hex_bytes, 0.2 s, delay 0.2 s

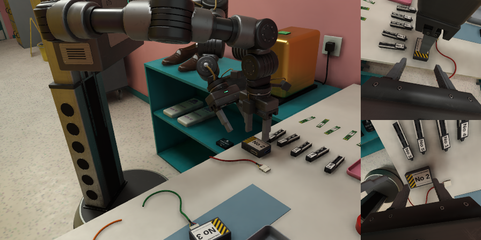R 189 474 778, 0 100 -1, 50 0 -86, 60. L 146 479 845, 39 71 -58, -83 0 -56, 72. Camera 542, -4 47 88, 100 8 0

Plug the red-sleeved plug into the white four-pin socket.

7C2908811805802CA4A21835800859800800800587
